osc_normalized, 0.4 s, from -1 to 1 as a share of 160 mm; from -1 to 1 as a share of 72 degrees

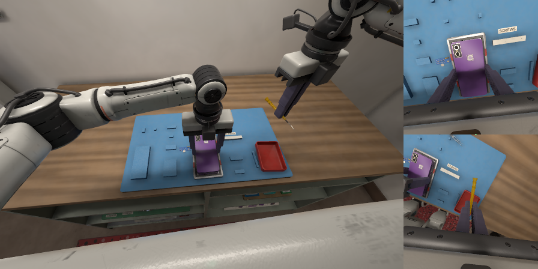R 415 -275 183, 0 1 -100, 25 -97 -1, 6. L 399 -59 48, 0 0 -100, -4 -100 0, 71. Base. Head -8 54. Camera 142 -10 501, 58 -8 -81, -13 -99 0

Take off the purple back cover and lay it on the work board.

[-0.004, 0.001, -0.001, 0.000, 0.000, 0.000, 1.00, 0.001, 0.000, 0.051, 0.000, 0.000, 0.000, 0.05, 0.000, 0.000, 0.000, 0.000, 0.000]
